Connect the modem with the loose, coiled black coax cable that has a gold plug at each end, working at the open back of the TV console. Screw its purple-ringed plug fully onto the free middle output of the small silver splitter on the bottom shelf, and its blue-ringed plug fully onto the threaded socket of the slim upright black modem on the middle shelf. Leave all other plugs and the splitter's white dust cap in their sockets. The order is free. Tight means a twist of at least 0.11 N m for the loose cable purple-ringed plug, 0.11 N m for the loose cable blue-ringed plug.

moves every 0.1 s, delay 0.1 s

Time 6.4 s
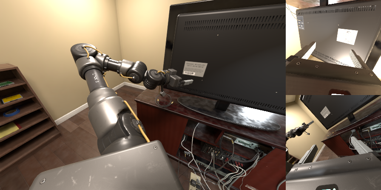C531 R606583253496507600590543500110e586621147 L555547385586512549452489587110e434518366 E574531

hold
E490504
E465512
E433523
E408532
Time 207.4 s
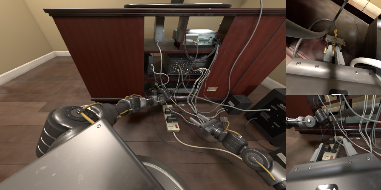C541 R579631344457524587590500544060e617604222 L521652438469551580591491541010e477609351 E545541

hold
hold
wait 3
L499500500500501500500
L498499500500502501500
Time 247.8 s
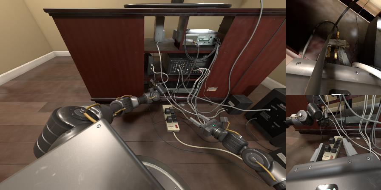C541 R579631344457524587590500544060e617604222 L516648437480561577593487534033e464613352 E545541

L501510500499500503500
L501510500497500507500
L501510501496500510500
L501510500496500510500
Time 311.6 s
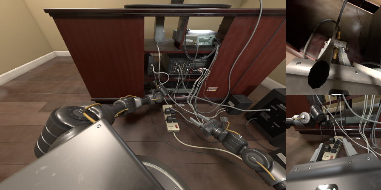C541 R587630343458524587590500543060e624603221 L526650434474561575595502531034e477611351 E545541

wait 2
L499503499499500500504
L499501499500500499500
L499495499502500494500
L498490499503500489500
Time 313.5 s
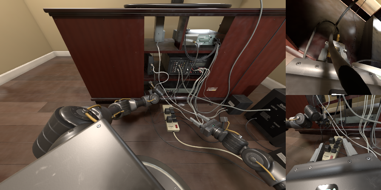C541 R579631344457524587590500544060e617604222 L517649434487560579593480531032e461617349 E545541

L500506501497500507500
hold
hold
hold
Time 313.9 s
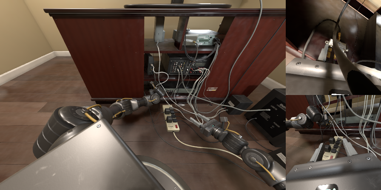C541 R587630343458524587590500543060e624603220 L526649433484561578594486530032e471615349 E545541

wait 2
L500504500498500504500
L500505500497500507500
hold
L500506499498500504500
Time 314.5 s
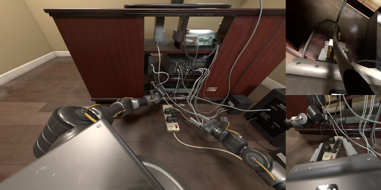C541 R587630343458524587590500543060e624603220 L526649434481561577595490530033e472614350 E545541

hold
hold
hold
L499503499499500501505
L499501499498500502500
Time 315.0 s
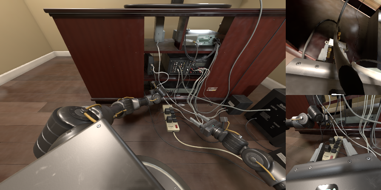C541 R579631344457524587590500544060e617604222 L518650434480561577595492531033e466615350 E545541

L499496500
L500488500499500502500
L500488500499500503500
L501491500498499505486
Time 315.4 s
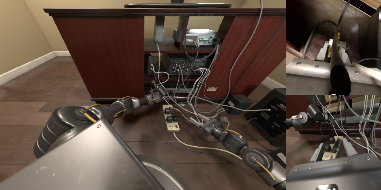C541 R579631344457524587590500544060e617604222 L517649434479561576595494531038e465614351 E545541

L505495499498498504500
L509497498499498502475
L510499498500498500500
L508500500500499500500
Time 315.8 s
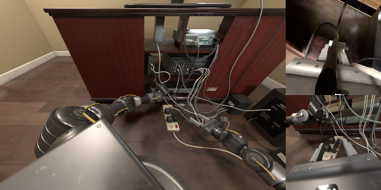C541 R579631344457524587590500544060e617604222 L519647434475562575595500533024e469611352 E545541

L505501501
L502502501
L500502500
hold
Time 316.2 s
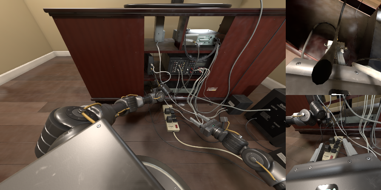C541 R579631344457524587590500544060e617604222 L521647434474561574594500533013e472611352 E545541

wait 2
L500499500500500500522
L500498500
L500499500500499501500
L500499501499498502500
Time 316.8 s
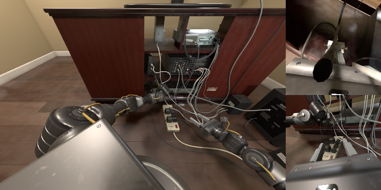C541 R579631344457524587590500544060e617604222 L521647434474561575594499533017e471611352 E545541

L501501501498499504500
L500503500497499506500
L500505500497500508500
L500504500497500509500
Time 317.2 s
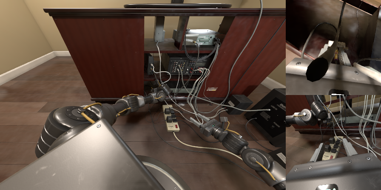C541 R579631344457524587590500544060e617604222 L521648434470561573594505535035e474610352 E545541

L501503500
L500502500498500503500
L500502500
hold
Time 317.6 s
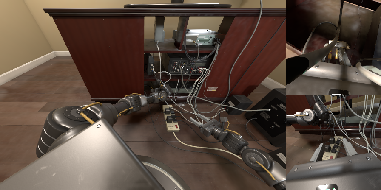C541 R579631344457524587590500544060e617604222 L521649434466561572593513534035e478608352 E545541

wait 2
L499499500500499501509
L499498500
L499497500
L500499500499500500500
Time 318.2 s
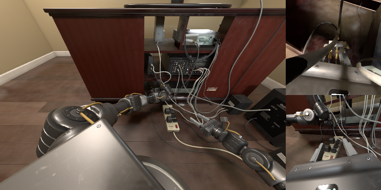C541 R579631344457524587590500544060e617604222 L521648434465560571593513535044e478608352 E545541

L500501500
L500503500
L500503500
L500503500
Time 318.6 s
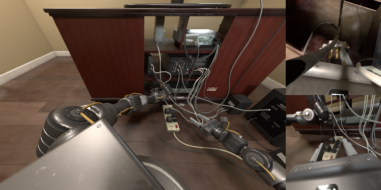C541 R579631344457524587590500544060e617604222 L521649434465561571593514534044e478608352 E545541

hold
hold
hold
hold
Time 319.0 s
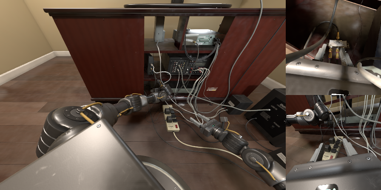C541 R579631344457524587590500544060e617604222 L521649434465561571593514534044e478608352 E545541

hold
hold
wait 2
L499499500498500505500
L499499501497500509489
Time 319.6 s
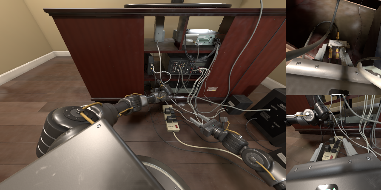C541 R579631344457524587590500544060e617604222 L521649434465561571593513534044e478608352 E545541

L500499501496500511500
L501500500497500509483
L501500499498501506500
L501502499499501503491
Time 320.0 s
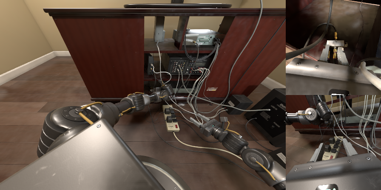C541 R579631344457524587590500544060e617604222 L521649435458559569591526533022e483605352 E545541

L501502499
L502501500
hold
L501501500500500499500
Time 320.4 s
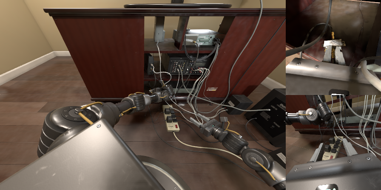C541 R579631344457524587590500544060e617604222 L521650434458559569591528532013e484605351 E545541

L499501500502500493500
L498502500504500487500
L498502500504500489500
L499501500
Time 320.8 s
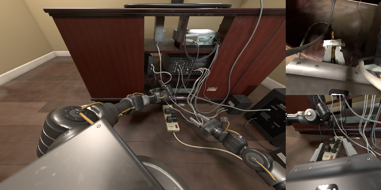C541 R579631344457524587590500544060e617604222 L522650434463561570593519532013e480607351 E545541

hold
L500499500500499500500
hold
hold
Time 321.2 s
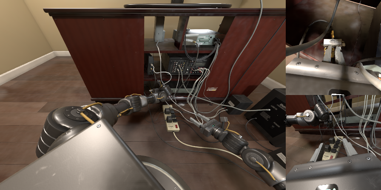C541 R579631344457524587590500544060e617604222 L521650434466561572594514532013e478609351 E545541

L499501499502499494500
L499502499504498488500
L498503499505498485500
L499502500505499486500
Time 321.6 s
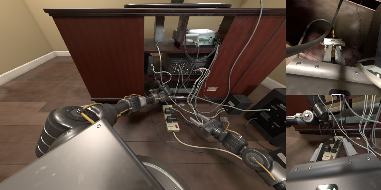C541 R579631344457524587590500544060e617604222 L521651434469562573594507534013e476610351 E545541

L499502500504500491500
L499501500
hold
L499501500499500500487
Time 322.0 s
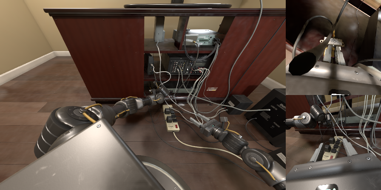C541 R579631344457524587590500544060e617604222 L521651434477561576594492534013e471613350 E545541

hold
L500501500
hold
hold
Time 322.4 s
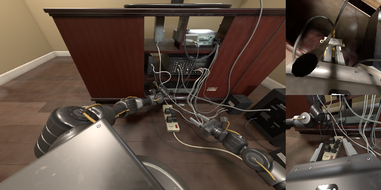C541 R579631344457524587590500544060e617604222 L521651434477561576594492534011e471613350 E545541

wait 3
L500501500498500506500
L500501500496500511500
L500501500494499515500
L501501500494500514500
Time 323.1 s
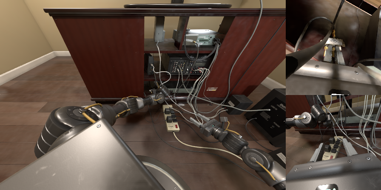C541 R579631344457524587590500544060e617604222 L521651434473561574594499534011e473612351 E545541

L501502500496500510500
hold
hold
L500502499499500500500
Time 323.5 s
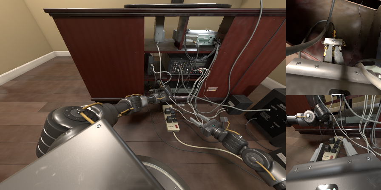C541 R579631344457524587590500544060e617604222 L521651434465560572593513535009e479609351 E545541

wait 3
L500502499499500500510
L500501500499500500503
L500501500500500499500
L499501501501500497500
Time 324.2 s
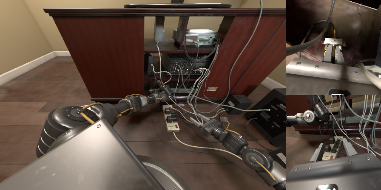C541 R579631344457524587590500544060e617604222 L521651434465561571593513534012e479609351 E545541

L499501501501500495500
L499501502501500494500
hold
hold
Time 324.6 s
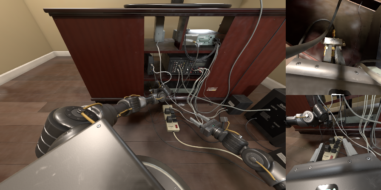C541 R579631344457524587590500544060e617604222 L521651434469562572594507534012e476610351 E545541

L499501500501499500500
hold
L500500500
hold
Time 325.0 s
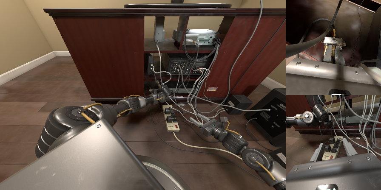C541 R579631344457524587590500544060e617604222 L521651435469561573594505535012e476610351 E545541

hold
L500500500500500500494
L500500500500500500494
L500500500500500500488
hold
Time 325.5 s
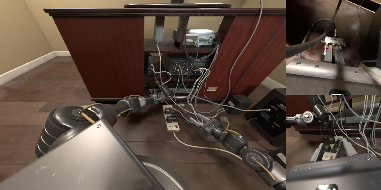C541 R579631344457524587590500544060e617604222 L521651435470561573594505535010e476610351 E545541

hold
L500501500
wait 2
L500501500497500505500
L500501500495500510500
L500501500494500514500
L501501500495500514500
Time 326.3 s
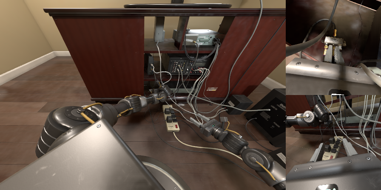C541 R579631344457524587590500544060e617604222 L521651435467561572593509535010e479609351 E545541

L500501500497500510500
hold
L500501500499500501500
hold
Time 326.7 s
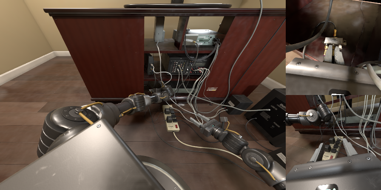C541 R579631344457524587590500544060e617604222 L521651435458559569591525534010e484606351 E545541

hold
hold
L500501500498500505500
L500501500496500510500
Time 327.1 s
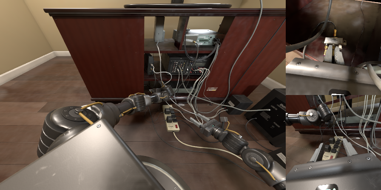C541 R579631344457524587590500544060e617604222 L521651435458559569591526533010e485606351 E545541

L500501500496500509500
hold
hold
hold
L499501499500499500510
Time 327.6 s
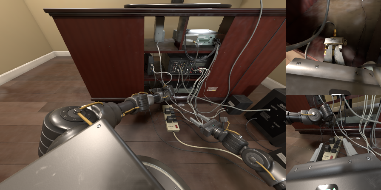C541 R579631344457524587590500544060e617604222 L521651435453558567588535532010e490603350 E545541

L499500499501499498503
L499500500503500493500
L500501500504500487500
L499501500506500483500
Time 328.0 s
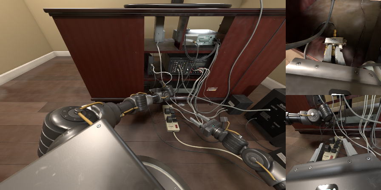C541 R579631344457524587590500544060e617604222 L521651435456558568590529533013e487605350 E545541

L500500500507500481500
L499500500507500481500
L499499500506499482500e473513499
L499499500504499488500
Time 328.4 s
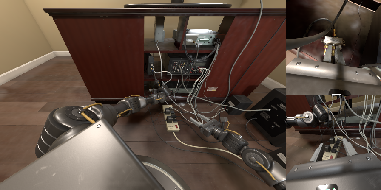C541 R579631344457524587590500544060e617604222 L521651434471562573594503534013e476611351 E545541

hold
L500500500501500499500
L500500500
hold
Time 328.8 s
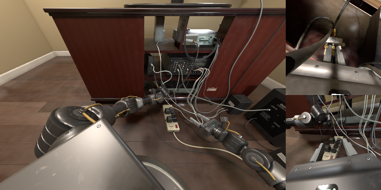C541 R579631344457524587590500544060e617603222 L521651434476561575594494535013e472612350 E545541

hold
hold
hold
L500500500500500500487
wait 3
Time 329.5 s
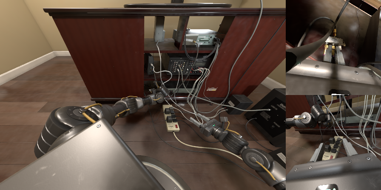C541 R579631344457524587590500544060e617603222 L521651435476561575594495535010e472613350 E545541

hold
hold
L500501500
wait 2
L500500500499500500510
L500499500499500501503
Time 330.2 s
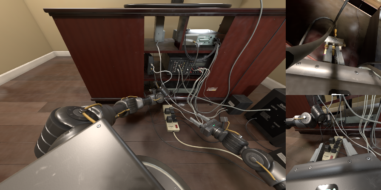C541 R579631344457524587590500544060e617604222 L521651435476561575594495535010e472613351 E545541

L500499500497500506500
L500498500495500512500
L501497501494500516500
L501496500494500516507
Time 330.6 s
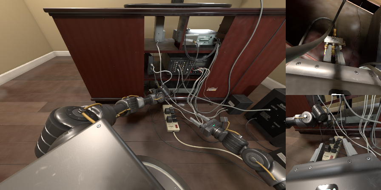C541 R579631344457524587590500544060e617604222 L521651435471562573594503534013e474611351 E545541

L500496500494500515500
L498495499495499514523
L495496498497499509500
L493497497499500503500
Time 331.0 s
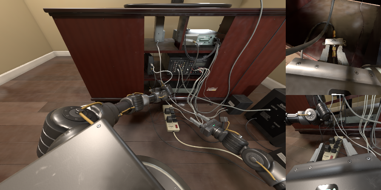C541 R579631344457524587590500544060e617604222 L521650435459560569591525533033e482606352 E545541

L494499497502500494500
L496499499505500487500
L498497500506499483500
L497494502506499483500
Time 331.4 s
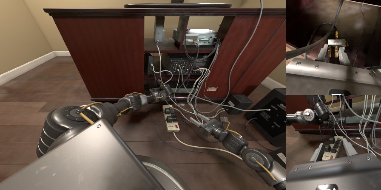C541 R579631344457524587590500544060e617604222 L519649434462560570592520534036e477607353 E545541

L498494502505500487500
L498497502503500492500
hold
L500499501
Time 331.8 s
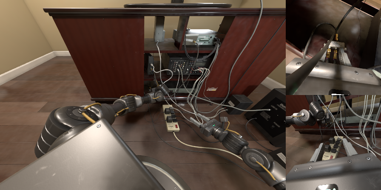C541 R579631344457524587590500544060e617604222 L518647434473562574594500535036e469611352 E545541

hold
hold
hold
hold
